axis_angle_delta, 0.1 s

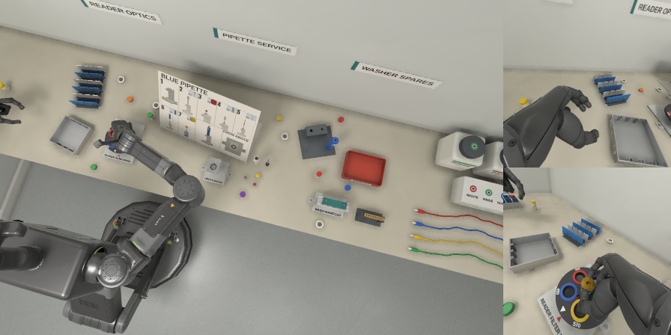R 484 58 77, -23 38 -90, 86 51 0, 12, tips 17 27 107, 18 64 108, 6 45 62, -10 42 56, -22 42 51. L 458 441 142, 14 -66 -74, -98 -20 0, 46, tips 15 -16 124, 23 -77 125, 6 -77 125, -10 -40 66, -21 -39 59. Base. Camera 274 -586 1357, 18 4 -98, 26 -97 0

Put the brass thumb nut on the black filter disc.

right position: -0.1 -0.1 -0.4; gripper: 0.0; thumb: 0.0 0.6 -0.3; index: 0.1 -0.9 -0.4; middle: 0.0 0.0 0.0; ring: 0.0 0.0 0.1; little: 0.1 -0.1 0.1
left position: 0.0 0.0 0.0; rotation: -0.34 0.94 -0.09 0.1; gripper: 4.6; thumb: 0.0 0.1 0.0; index: 0.0 0.0 0.0; middle: 0.0 0.0 0.0; ring: 0.0 0.0 -0.1; little: 0.0 0.0 0.0
